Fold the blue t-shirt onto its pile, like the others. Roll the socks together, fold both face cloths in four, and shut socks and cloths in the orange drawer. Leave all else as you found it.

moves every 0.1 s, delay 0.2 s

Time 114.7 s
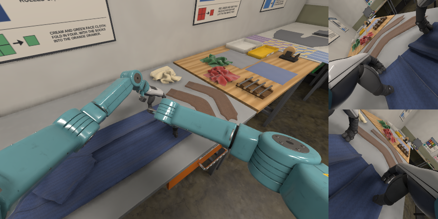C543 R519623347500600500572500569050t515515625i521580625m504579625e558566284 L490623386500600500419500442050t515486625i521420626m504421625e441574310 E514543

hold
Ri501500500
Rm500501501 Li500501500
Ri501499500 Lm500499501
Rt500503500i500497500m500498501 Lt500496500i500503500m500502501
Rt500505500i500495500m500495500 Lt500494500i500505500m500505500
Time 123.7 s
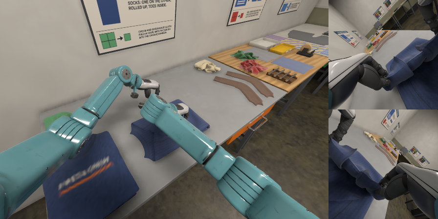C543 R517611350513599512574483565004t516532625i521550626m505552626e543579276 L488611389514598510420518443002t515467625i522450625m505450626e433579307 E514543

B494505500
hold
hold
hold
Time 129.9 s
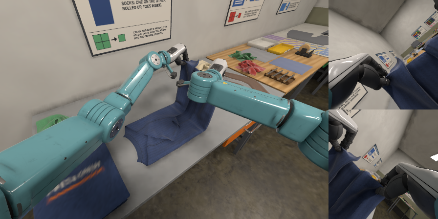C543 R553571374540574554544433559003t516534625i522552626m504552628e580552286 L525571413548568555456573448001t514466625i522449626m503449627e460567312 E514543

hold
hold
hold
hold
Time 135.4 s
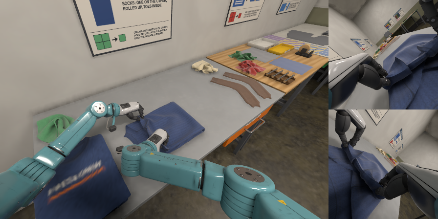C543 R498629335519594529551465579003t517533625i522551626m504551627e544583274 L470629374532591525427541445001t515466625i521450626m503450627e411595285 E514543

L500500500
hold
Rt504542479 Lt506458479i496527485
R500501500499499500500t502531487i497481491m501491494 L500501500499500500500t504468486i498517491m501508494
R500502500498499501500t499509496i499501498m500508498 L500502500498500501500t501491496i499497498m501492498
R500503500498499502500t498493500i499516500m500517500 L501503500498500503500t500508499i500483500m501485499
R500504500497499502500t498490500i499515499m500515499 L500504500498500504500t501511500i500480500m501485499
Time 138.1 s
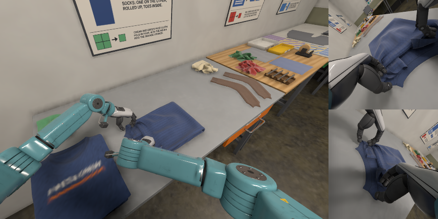C543 R481634323499600497528503596030t515525624i521570625m504569625e543582275 L453634363498600498420497439030t515476624i521431625m504430625e403587287 E514543

R494482499502496500500 L493481496501500499500
R496469501504497499500 L496468498502500497500
R500464503504500499500e501483511 L501465500502500496500
R506468505502504499500e504477514 L506469505
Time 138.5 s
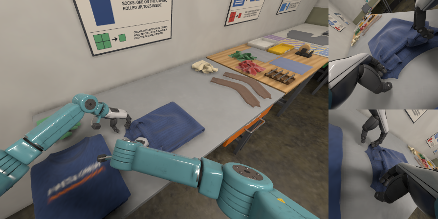C543 R477631321499600496521504598030t515525624i521570625m504569625e542581275 L448631359496600498421496439030t515476624i521431625m504430625e398585284 E514543

R518473513501508500500e512472517 L519473514501500499500
R528477520500509500500e519472517 L530477521
R529483521500508500500e519477514 L532483521
R523489516500506500500e515486508 L525489517
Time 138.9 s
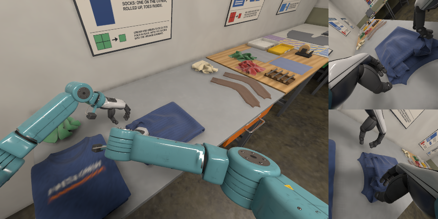C543 R481616325500600501527499596030t515525624i521570625m504569625e547569283 L454617363500600500420500439030t515476624i521431625m504430625e401582291 E514543

R512495509 L513494510
L504498503
hold
hold
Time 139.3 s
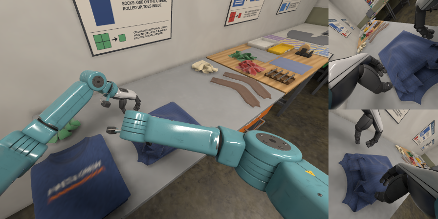C543 R489612331500600500534500594030t515525624i521570625m504569625e551566285 L462612369500600500421500439030t515476624i521431625m504430625e407581296 E514543

hold
L500500500
hold
R500500499
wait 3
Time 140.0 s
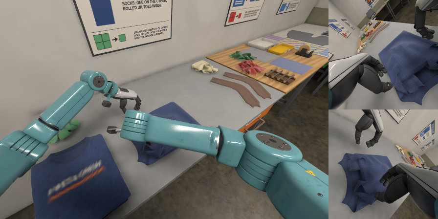C543 R489612331500600500534500594030t515525624i521570625m504569625e551566285 L462612369500600500421500439030t515476624i521431625m504430625e407581296 E514543

B503498500
B512490500
B524479500
B534471500
B538468500
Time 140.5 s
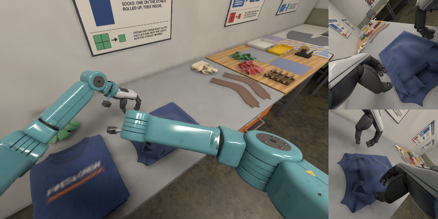C543 R489612331500600501534499594030t515525624i521570625m504569625e552566285 L462612369500600501420501439030t515476624i521431625m504430625e408581297 E514543

B537469500
R498500499 B530474500
B519484500
hold
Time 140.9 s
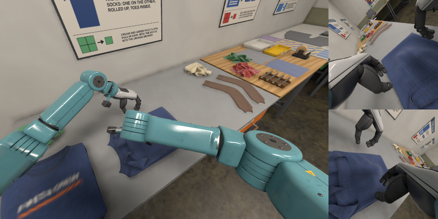C543 R489612331500600500534500594030t515525624i521570625m504569625e552566286 L462612369500600500421500439030t515476624i521431625m504430625e408581297 E514543

hold
hold
hold
hold
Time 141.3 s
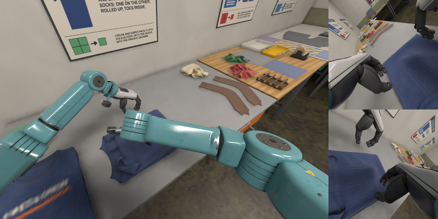C543 R489612331500600500534500594030t515525624i521570625m504569625e551566285 L462612369500600500421500439030t515476624i521431625m504430625e407581296 E514543

hold
hold
R500501500e499505499 L500501500
R500507500e497525494 L500508500e500508501
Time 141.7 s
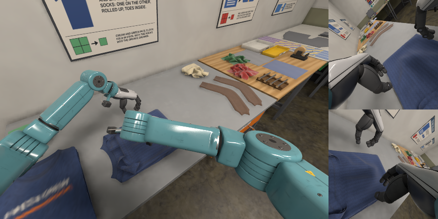C543 R489613331500600500534500594030t515525624i521570625m504569625e551566285 L462612369500600500421500439030t515476624i521431625m504430625e407581296 E514543

R500516500e493546489 L500517500e500517501
R500524500e491555486 L500524501e499523502
R500526501500500500500e488554485 L500525501e498524502
R500524500e487550484 L500523500e498523502
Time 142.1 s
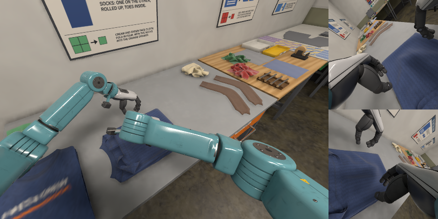C543 R489613329500600500534500594030t515525624i521570625m504569625e548578280 L462613368500600500420500439030t515476624i521431625m504430625e407583295 E514543

R500518499e485545485 L500517500e497521502
R499509500e484535485 L500509500e497515503
R500503500e487520488 L500501500
hold
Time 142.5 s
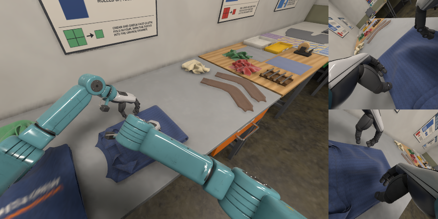C543 R488613326499600500534501594030t515525624i521570625m504569625e541588270 L461613365500600500421500439030t515476624i521431625m504430625e405583293 E514543

hold
R500501500
Rt500498500i500501500m500501500 L500502500t500499500i500501500
R506500504500502500500t500493500i500507500m500507500e506497504 L499501498t500495500i500505500m500504500
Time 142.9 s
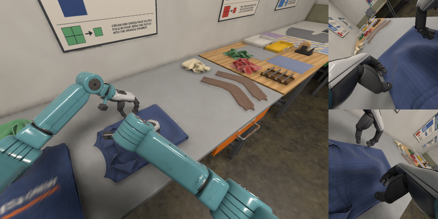C543 R488612326500600500534500594030t515525624i521570625m504569625e540588268 L461612364500600500421500439030t515476624i521431625m504430625e404582293 E514543

R516500511500505500500t500492500i500508500m500508500e514492511 L499500496i500505500
R527501518499509501500e522486517 L498500494t500495500i500506500m500504500
R535501523498512501500e527482520 L498501492t500496500i500505500m500504500
R538500524497514501500e526479519 L499501489t500496500m500504500
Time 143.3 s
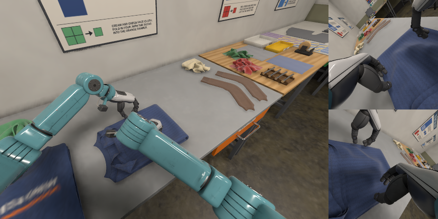C543 R491612328500600500537500593041t515519624i521575625m504575625e542587270 L461612363500600500421500439023t515472624i521435626m504433625e404582292 E514543

R536499523497515501500e521480516 L500501487t500499500i500501500m500502500
R532499521498515501500e516481513 L500501486t500493498i500506498m500502499
R527500518498515501500e511483510 L501502485t500499500i500501500m500502500
R523502515498512502500e509486508 L502502484t500495499i500504499
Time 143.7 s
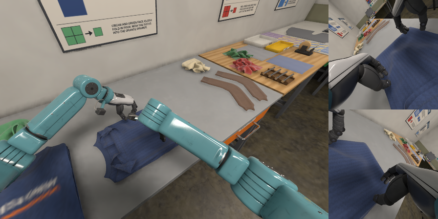C543 R507612338498600496557504582046t515517624i521578625m504577625e554577279 L460612358500600501421500439015t516468624i521439625m504438625e400583288 E514543

R520504512498509502500e509488506 L503503482t501490497i500506498m500503499
R518508510499506501500e510491504 L505506480t500502500i500498500m500499500
R515511509499505501500e508492503 L507508478t499505501m500500501
R511513507499504501500e505495502 L507509480
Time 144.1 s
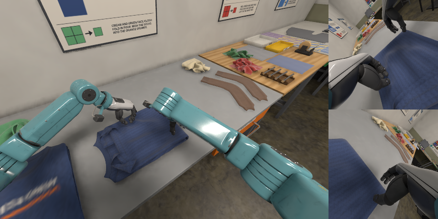C543 R517614345494600494569508572046t515517624i521578625m504577625e558571282 L461613351500600501421500439002t516460622i521446624m504440624e397584284 E514543

R506512504499503501500e502498501 L506508485i500498501
R502513501e501500500 L505507489t500501501
R500512500e501500500 L504506491
R500511500 L503506493
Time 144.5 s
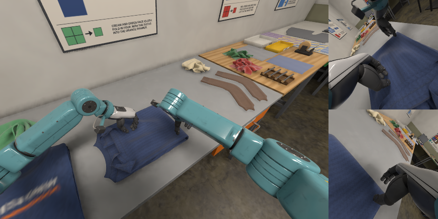C543 R520618347493600493572510568046t515517624i521578625m504577625e559570282 L464617344500600501421500439012t515466624i521440625m504440626e395585281 E514543

R500511500e500500500 L503506495
R499510500e500498501 L502504497
R500507500e501497501 L501503499
R500504500
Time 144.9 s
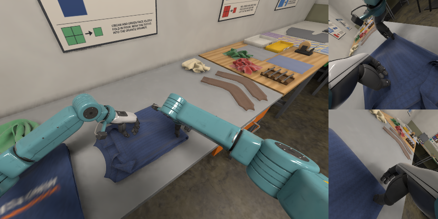C543 R520624347493599493573510568046t515517624i521578625m504577625e559570282 L465619341500600500421500439012t515467625i521440625m504440626e395587279 E514543

L500501500
Rt501500500
hold
Rt502500501
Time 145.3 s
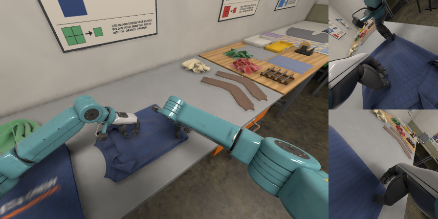C543 R521625347493599493573510568046t514516624i521578625m504577625e559569283 L465620341500600500421500439012t515467625i521440625m504440626e395587279 E514543

L499502500
Ri500499500 L499505499
L498508498
L496508498
L493506497
L491503494
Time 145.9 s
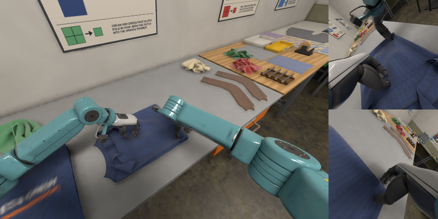C543 R521625347492599493573510568046t515516625i521577625m504577625e559569283 L465622340500600500421500439012t515467625i521440625m504440626e395587278 E514543

L489501492
L486501491
L485501490
Rt502500500 L484501489m500500499
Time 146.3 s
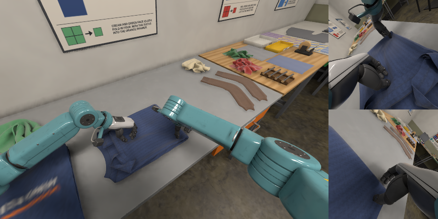C543 R521625347492599493572511568046t515516625i521577625m504577625e559569283 L461623337500600501421500439012t515466625i521440626m504439626e390585273 E514543

L483501488
L483501488499500500500
L482501488
L480500487
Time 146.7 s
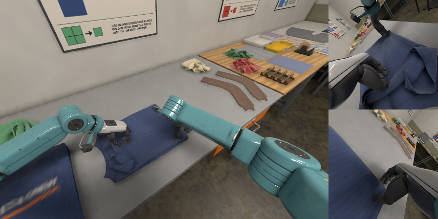C543 R521625347492599493572511568046t515516625i521577625m504577625e559569283 L454623332500600500420500439012t515467625i521439626m504439625e383580267 E514543

L480500486
L480500486
L480500486
Rt502501499 L481499487e488481484
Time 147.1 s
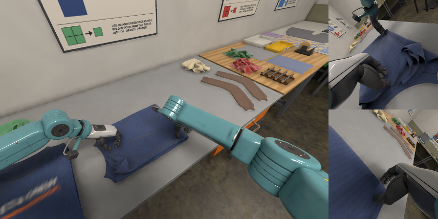C543 R521625347492599493572511568046t515516625i521577625m504577625e559569283 L447623327500600500421500439012t515466625i521440626m504439625e377573262 E514543

L484499490e492488485
L488499492e495492488
L490492495
L491483499
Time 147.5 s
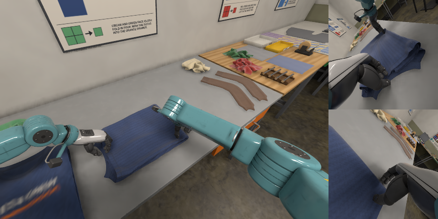C543 R521625347492599493572511568046t515516624i521577625m504577625e559569283 L439623322500600500420500439012t515467625i521440626m504439625e372565255 E514543

Rt501501500i500501500 L492475505
Rt501500501 L492471509
Ri500501501 L496474516
Rt501501501 L504480524
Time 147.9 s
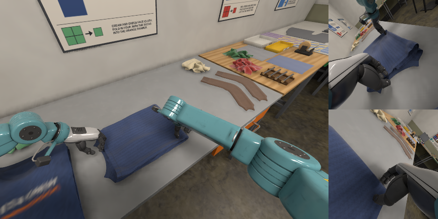C543 R521625347492599493572510568046t515516624i521577625m504577625e559569283 L435615322500600500420500439012t515467625i521440626m504439625e370562253 E514543

L511487528e499442542
L512492527e506416548
R500503500 L512495526e517421545
L513496526e524448540
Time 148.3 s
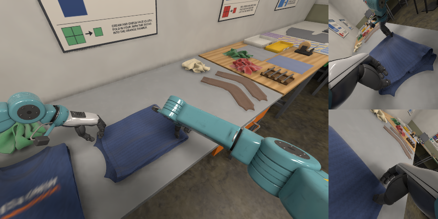C543 R521625347493599493573510568046t515516625i521577626m504577625e559569283 L437607332500600500420500440012t515467625i521440626m504439625e371539269 E514543

Ri501501499 L515498526
L516499526
L512499519
hold
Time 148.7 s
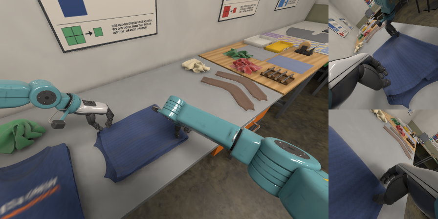C543 R521625347493599493573510568046t515516625i521577626m504577625e559569283 L442605341500600499420499439012t515467625i521440626m504439625e379524281 E514543

Rt501501500 L501500502
Ri499499500
hold
Lt500501500i500499500m500499501
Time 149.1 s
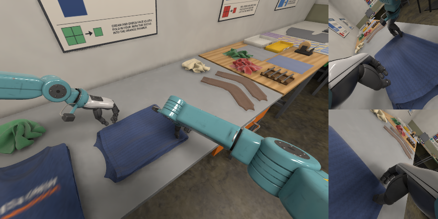C543 R521625347492599493572510568046t515516625i522578625m504577625e559569283 L445605346500600500420500439012t515467625i521440626m504439625e383522287 E514543

L500495502t500507500i500493500m500494501
L502489504t500512500i500488500m500488500
L504481508t500515500i500485500m500485500
L505475510
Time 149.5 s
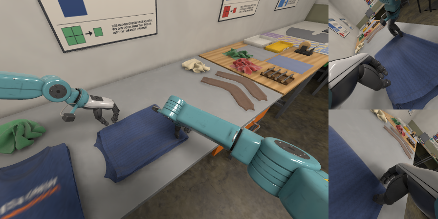C543 R521625347492599493572511568046t515516625i521577625m504577625e559569283 L445604347500600500420500439020t515470625i521436626m504436626e383522286 E514543

L506472512
L506471512
L506475510
L504482507
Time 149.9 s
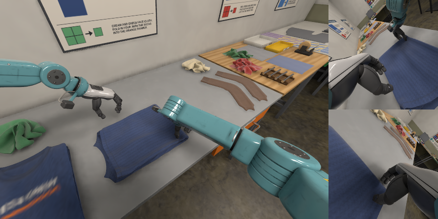C543 R521625347492599493572511568046t515516625i521577625m504577625e559569283 L447593351500600500420500439045t515483625i521423626m504423626e385518287 E514543

L502490504
hold
hold
hold
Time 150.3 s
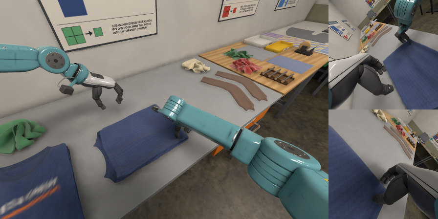C543 R521625347492599493572511568046t515516625i521577625m504577625e559569283 L449586353500600500420500439045t515483625i521423626m504423626e386516287 E514543

Rt500501499
hold
L500500501
L498498501500499500500
L495495501499497500500
Rt501501501i501501501 L491492501499496499500
L486489503499494499500e494498491
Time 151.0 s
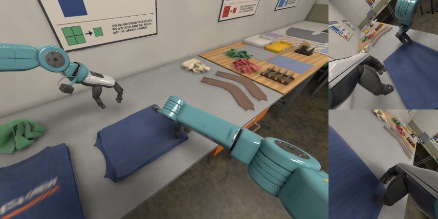C543 R521625347492599493573510568046t515516624i521577625m504577625e559569283 L448586353500600500421500439045t515483625i521423626m504423626e385516287 E514543

L482487504499492498500e493498489
L476485506499490498500e490501486
Rt501501500 L468486508500489498500e487505483
Ri500501500 L459487510502487498500e485509480
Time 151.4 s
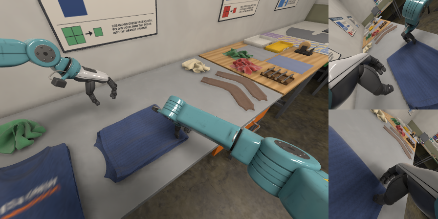C543 R521625347492599493573510568046t515516624i521577626m504577625e559569283 L443582354502600499426501432046t515483625i521423626m504423626e383516284 E514543

L451491510503486497500e483515478
L447497510503486497500e482525478
L446504510502486496500e484532481
L450512508501486496500e487538483
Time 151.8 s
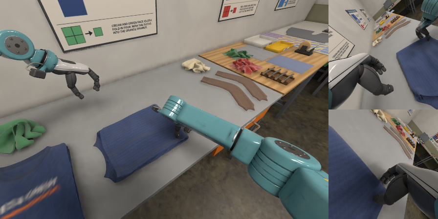C543 R520625347492599493573510568046t515516624i521577626m504577625e559569283 L424576358507600502442506419046t515483625i521423626m504423626e374523273 E514543

L457519507500486495500e491541489
L468526506499488494500e497543493
L479532507497490493500e501544499
Ri499501500 L493536510496493493500e508548509
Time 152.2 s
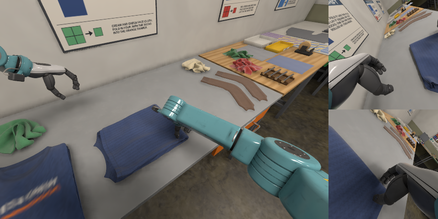C543 R521625347492599493572510568046t515516624i521577626m504577625e559569283 L404582362514599506461511409046t515483625i521423626m504423626e371541268 E514543

Rt501501500 L509536514496496493500
L523535517495499494500
L535531520495501495500
L546524522496504497500
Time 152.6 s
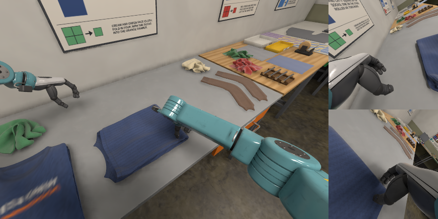C543 R521625347493599493572510568046t515516624i521578626m504577625e559569283 L404596366525597501470509405046t515483625i521423626m504423626e376560274 E514543

L554517523496506498500
L560510523497508500500
Ri501500499 L565503522498510502500
L568496520500511504500
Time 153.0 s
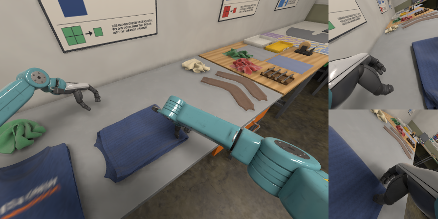C543 R521625347493599493572510568046t515516624i520578625m504577625e559569283 L424606375529595493464504407046t515483625i521423626m504423626e391570289 E514543

Ri501500500 L570491518502513506500e541495534
L570488513504516507500
L566486508506517508500
L561485504507517508500
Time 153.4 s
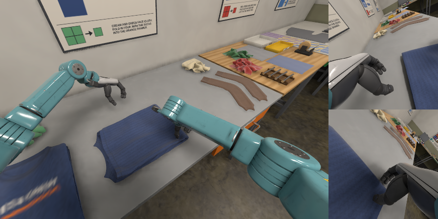C543 R520625347492599493572510568046t515516624i522578625m504577625e559569283 L453604383521597488447501415046t515483625i521423626m504423626e409569304 E514543

Ri499500500 L554485502507515507500
L546487500506513507500
L537488499505511506500
L528490499505509504500
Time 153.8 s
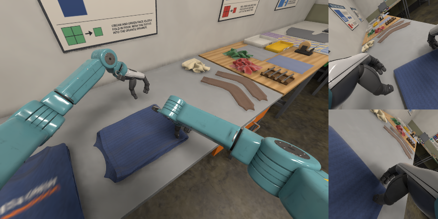C543 R520625347492599493573510568046t515516624i521578625m504577625e559569283 L475598385509599493430501428046t515483625i521423626m504423626e421566310 E514543

L519493499503506503500
L510496499502504502500
L504499500
Rt501502500
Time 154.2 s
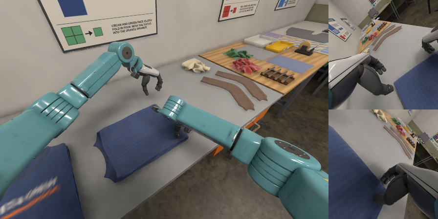C543 R520625347492599493572510568046t515516624i521578625m504577625e559569283 L487594384501600499421500438046t515483625i521423626m504423626e429563313 E514543

Ri501499501
hold
L500502501
L502511502499500501500
L504522503498500502500
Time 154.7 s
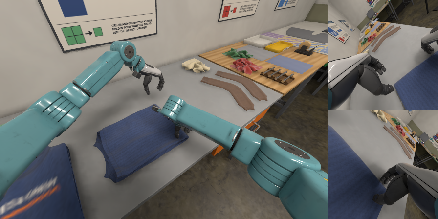C543 R521624347492599493573510568046t515516624i521577626m504577625e559569283 L488593384500600500420500440046t515483625i521423626m504423626e430563314 E514543

Rt500502500 L506532505498500503500
L507538507498500503500
Ri500500499 L507537506497500504500
L505533505497500504500
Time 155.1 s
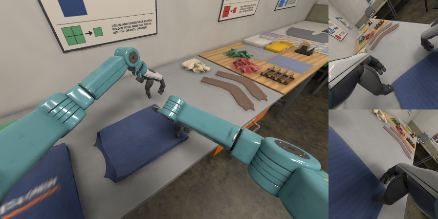C543 R521624347493599493573510568046t515516624i521577626m504577625e559569283 L490604386497600497420496440046t515483625i521423626m504423626e436565314 E514543

Ri500501499 L503525503499500503500
Ri500501500 L502520502500500502500
L501517501
L501516501
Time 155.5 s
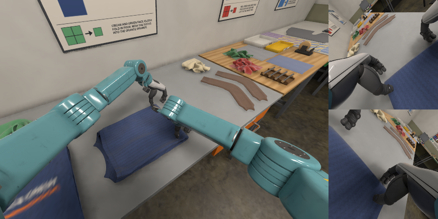C543 R520625347492599493573510568046t515516624i521577625m504577625e559569283 L491616387492600494421490440046t515483625i521423626m504423626e444565314 E514543

L500514500
L501511500
L500509501
L500507501
